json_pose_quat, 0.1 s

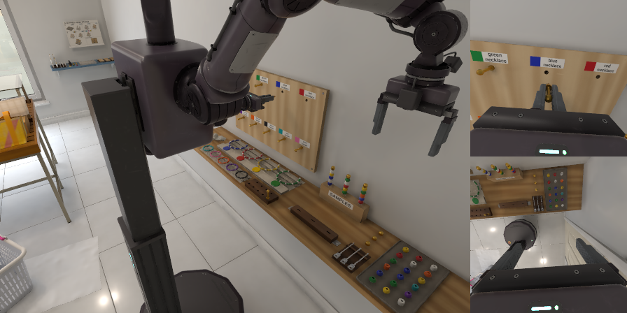R 370 -506 522, 0 0 -100, 0 -100 0, 110. L 582 166 388, 100 -1 -4, -1 -100 0, 11. Base. Camera -214 -731 793, 48 71 -51, 82 -57 -2
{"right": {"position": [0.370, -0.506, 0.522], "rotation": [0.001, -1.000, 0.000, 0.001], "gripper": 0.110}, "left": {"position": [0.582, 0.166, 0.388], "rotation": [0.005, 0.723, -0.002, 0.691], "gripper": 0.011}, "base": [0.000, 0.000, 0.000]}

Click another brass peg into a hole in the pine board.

{"left": {"position": [0.600, 0.171, 0.396], "rotation": [-0.002, 0.708, -0.001, 0.706], "gripper": 0.000}}
